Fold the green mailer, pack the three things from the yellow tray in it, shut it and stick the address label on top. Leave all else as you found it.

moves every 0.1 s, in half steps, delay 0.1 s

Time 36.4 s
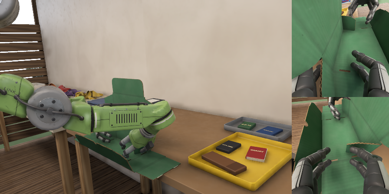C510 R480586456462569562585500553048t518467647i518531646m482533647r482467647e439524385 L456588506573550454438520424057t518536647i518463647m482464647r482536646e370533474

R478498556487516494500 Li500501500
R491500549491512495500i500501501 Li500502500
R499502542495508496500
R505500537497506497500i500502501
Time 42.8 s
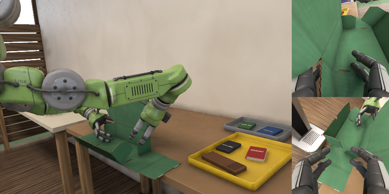C510 R490566441453577542529468590050t518467646i518533647m482533647r482467647e448514388 L457588506573550454439519423057t518536647i518464646m482464647r482536646e370534475

R520508471534446467500
R522508471534448467500 Li500503500
R522510469536448467500
R523518461536448467500 Li500503501
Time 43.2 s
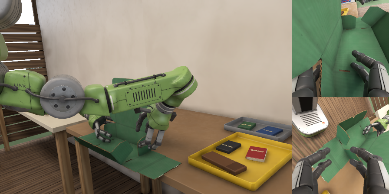C510 R494567435456578545484444581050t518467646i518533647m482533647r482467647e448518386 L457588506573550454439519424057t518536647i518464646m482464647r482536646e370534475

R526532452533450468500
R526558437522464478500
R525582428512478487500 Li500503500r500491502
R515586446
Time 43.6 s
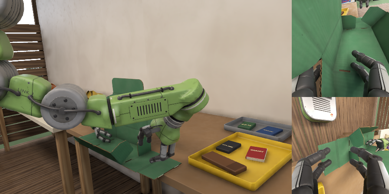C510 R498576423456577547450436558050t518467646i518533647m482533647r482467647e450524382 L457588506573550454439519423056t518536647i518464647m482464647r482536646e370534474

R505578478501498498500
R492564504 Li500503499r500491501
R486552519 L504524495
R475530532
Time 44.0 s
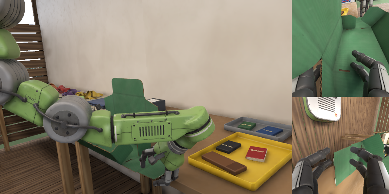C510 R498591418456576547448435556050t518467646i518533647m482533647r482467647e452531380 L456588506573550454439519424056t518536647i518464647m482464647r482536647e370534475

R470510537
R480500525
R494496513 Lr500491500
R496474511500500500500
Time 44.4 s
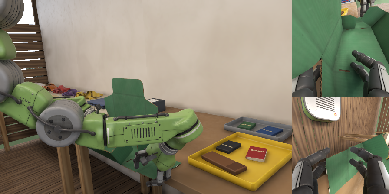C510 R493593424456577547448436556050t518467646i518533647m482533647r482467647e447533381 L456588506573550454438519424056t518536647i518464647m482464647r482536647e370534475

R492450518 Lr500492500
R487438527497500497500
R484440537493500496500
R482442543492500493500
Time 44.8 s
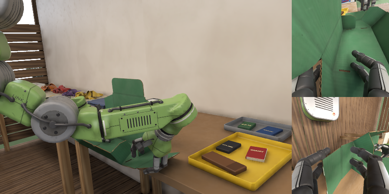C510 R491583428458579546447438558050t518467646i518533647m482533647r482466647e443531382 L457588506573550454439519424056t518536647i518464647m482464647r482536646e370534475

R483446547490500493500r500502500
R482452551490498493500 Lr500492501
R482456557492498493500t501500501r500503500
R481460559492500493500t501501501
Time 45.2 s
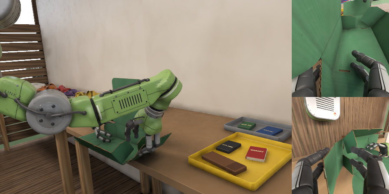C510 R487572437463584539443446562051t518466646i518533647m482533647r482466647e439527384 L457588506573550454439520423057t518536647i518464647m482464647r482536646e370534474

R479464560494500494500
R479470560495500496500
R478474562 Li500503499
R477480560498500499500
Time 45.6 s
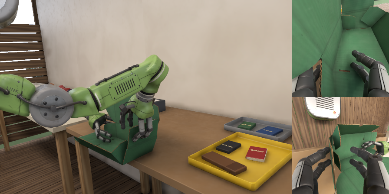C510 R482564449467588535441452565051t519466647i518533647m482533647r482467647e438524388 L457588506573550454439520423057t518536647i518464647m482464647r482536646e370534474

R474486555499500497500t499502499r500502499e498504518 Le497506491
R472494550
R468504547498500499500
R468516542497500497500 Li500504500r500493502
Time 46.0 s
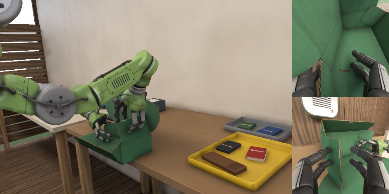C510 R476562460469589534440454565050t518467647i518533647m482533647r482467646e438524392 L457588506573550454439519423057t518536647i518464646m482464647r482536646e370534474

R470528541494500494500r500502500
R475542534492498491500
R479548527490498491500t501500500r500505500 Lr500493501
R487536515t500499500
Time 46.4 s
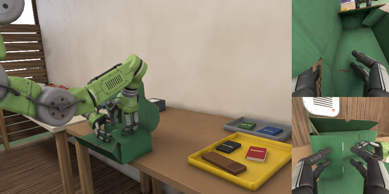C510 R470568467473592529437461567049t518468646i518533647m482533647r482466646e436526394 L457588506573550454439519424057t518536647i518464646m482464647r482536647e370534475

hold
Rr500499501
Rt500498501 Lr500494501
R507504498t500495501i500502500m500503500r500496500
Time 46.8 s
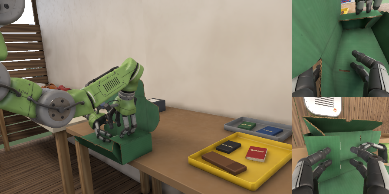C510 R469570468475593527436463568049t518468646i518533647m482533647r482469647e435527395 L457588506573550454439519424057t518536647i518464647m482464647r482535647e370534475

R528484477501500503500t500488501i500508500m500508500r500489500
R554462454503500503500t500480500i500513500m500514500r500481499
R567450441t500474499i500517500m500517500r500475499 Li500505500
R571452434501500503500i500518500m500518500r500471498
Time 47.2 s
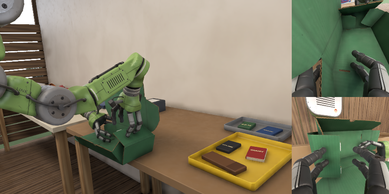C510 R476564462474592529437461567074t518453647i518543647m482543647r482456646e437525394 L457588507573550454439519423057t518536647i518464647m482464647r482536647e370534475

R573466427t500493500r500477497
R576482419r500495500
R578494413496500499500t500502501r500506502e528474484
R580502412r500509502e529466482 Le498502493
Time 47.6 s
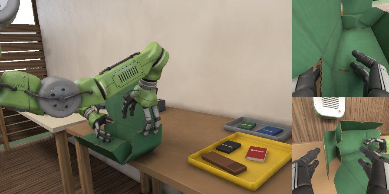C510 R490558446473592529437460567100t518441646i518557647m482557647r482434645e442519391 L457588507573550454439519423056t518536647i518464647m482464647r482536647e370534475

R580516414499500502500r500506501e535472482 Lr500494500
R573532420503500503500r500503500 Li500504499
R550560447503500503500 Lr500495500
R526580477r500501500
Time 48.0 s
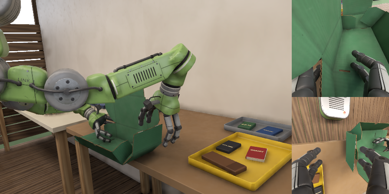C510 R505562429472591531438458566100t518442647i518558647m482558647r482441646e450514387 L457588506573550454439520423056t518536647i518465647m482464647r482536646e370533475

R508560494 Li500503500
R502524501 Lr500494502
hold
hold
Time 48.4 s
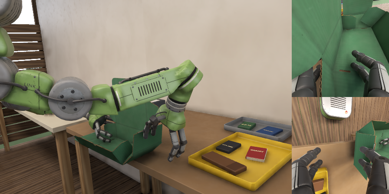C510 R507571428471591531438458566100t518442647i518558647m482558647r482442646e452520387 L457588507574550454439520423056t518536647i518464647m482464647r482536646e370533475

R497504529497500497500
R490504551495502496500
R476502557494508500500
R460500546494516505500
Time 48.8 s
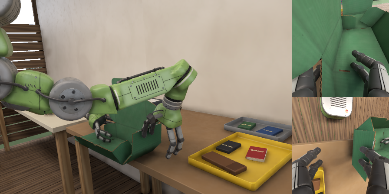C510 R505572434473592529438461568100t518442647i518558647m482558647r482442646e451520388 L457588506573550454439520423056t518536647i518464647m482464647r482536646e370533475

R451496537497522510500
R445494529498526514500
R444498524499526516500
R443504522500526519500
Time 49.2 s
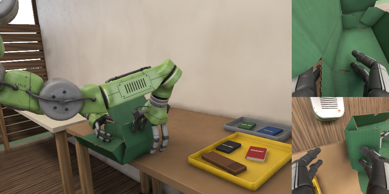C510 R494571441472591530453459578100t518442647i518557647m482558647r482442646e444520389 L457588507573550454439520423056t518536647i518464647m482464647r482536646e370533475

R441508519500526521500i500501499
R442510517502526521500
R445514516501524523500
R450516513498524527500
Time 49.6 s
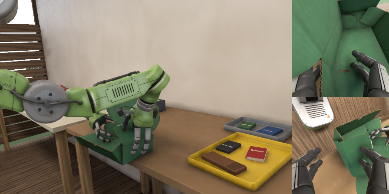C510 R481572445466586537475454585099t518442647i518557646m482558647r482442646e437520386 L457588507573550454439520423056t518536647i518464647m482464647r482536646e370533475

R459518510495522530500
R470520509494518532500
R475522513493516529500i500500501 Li500503499
R475520519495516523500
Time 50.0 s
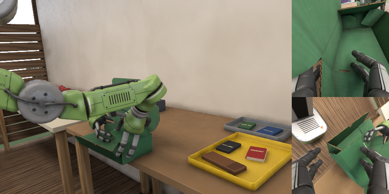C510 R473575447454579541499454589100t518442647i518558646m482560646r482442646e434520385 L457588507573550454439520423056t518536647i518464647m482464647r482536646e370533475

R477520526496514518500m500496500
R480520529496512511500m500496501
R497514529496510505500m500495501 Li500503500r500495502
R513510525497510501500m500494502
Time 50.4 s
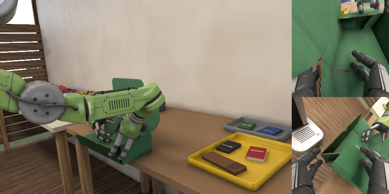C510 R468577452450574545513455589100t518442647i518558647m482561646r482442646e434521385 L457588506573550454439520423057t518536647i518463646m482464647r482536646e370533475

R524506524498510499500
R526506523498512499500m500493502
R528506524497512497500
R524508522494512494500t500503500m500495501 Li500505500r500497501
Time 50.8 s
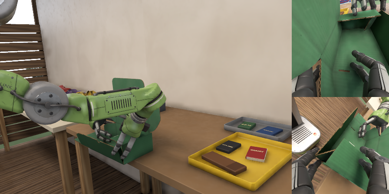C510 R472578456454575548520456587102t518440646i518558647m482558647r482438646e436521387 L457588507574550454439520423058t518536647i518462647m482464647r482534647e370533475

R515512519485512489500t500504501i500496501m500494501r500510502
R506516514476510482500t500508501i500489501m500489501r500519503 Li500506500r500498501
R501522511472508481500t500506501i500491501m500489501r500519503 Li500507499r500499501
R499528510470508482500t500505500i500493500m500487501r500516502
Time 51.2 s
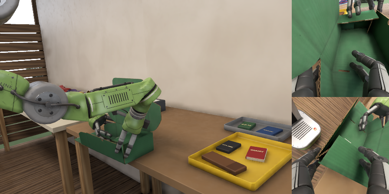C510 R474579459466584543522463590090t518446647i518552648m482559646r482438646e435521388 L457588507574549454439520423059t518536647i518461647m482464647r482534647e370533475

R499532510467508483500t500495499i500508498m500498501r500504500 Li500508499r500500501
R497536510464506482500r500503500 Li500509499r500501501
R498540508461504484500i500508499m500493504 Li500510499m500501500r500502501
R494542505462500488500m500485506r500503501 Li500511499r500502501
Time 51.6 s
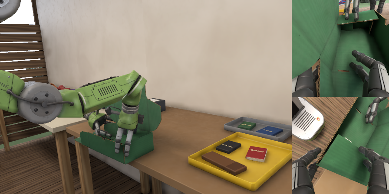C510 R474580460483594530520473594097t518443646i518556646m482572642r482440646e431521388 L457588506574549455439520423059t518536647i518461647m482463647r482533647e371533475

R490540491468496494500m500477507r500504501 Lr500503501
R484544476475492500500i500501501m500473508e498512506 Li500511499
R485544468480482502500m500468508 Li500511499r500503501
R485542462482472503500m500461509r500499500 Li500511499
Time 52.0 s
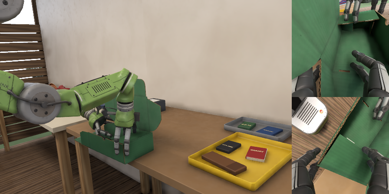C510 R474581459491597523517479596107t518442646i518565645m482580640r482443647e429522388 L457588507574549455440520423057t518536647i518463647m482464647r482535646e370533475

R492538460485464502500i500491502m500454509 Lr500502501
R499536458485460502500i500488503m500449509
R506534460485458500500i500485503m500444508
R511534464486456498500i500481504m500440507 Li500508499
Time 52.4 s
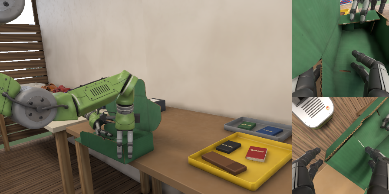C510 R474582455490597522493477597113t518442646i518571644m482581640r482443647e427524385 L457588507574549455440520423055t518536647i518465647m482464647r482537646e370534475

R518532470486456498500i500477504m500438505
R519532474484458497500i500474504m500439503
R512534476484472497500i500471504m500440502
R503536476i500470503 Lr500500502
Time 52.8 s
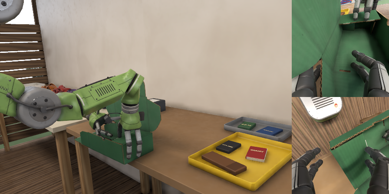C510 R478581454488597522466475591111t518442646i518569644m482573643r482442647e430524387 L457588507574549455440520423055t518536647i518465647m482464647r482537646e370534474

R500536475481496500500i500469503m500444501 Li500507499
Ri500468503
Ri500466503
Ri500464503 Li500507498
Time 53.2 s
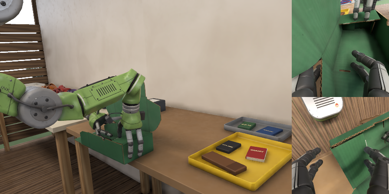C510 R478581454488597523465474590110t518442646i518568644m482571643r482442647e430524387 L457588507574549454440520423056t518536647i518465647m482464647r482536647e370534474

R500538473i500463503
Ri500461502
Ri500460502
Ri500458501 Li500507499
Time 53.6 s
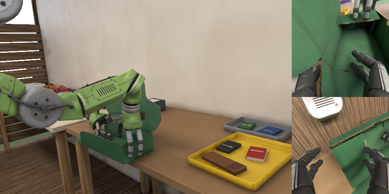C510 R478581454488597523465474590109t518442646i518567645m482570643r482442647e431524387 L457588507574549454439520423056t518536647i518464646m482464647r482536647e370533474

Ri500457501
Ri500455500
Ri500454500
Ri500453499 Lr500501501
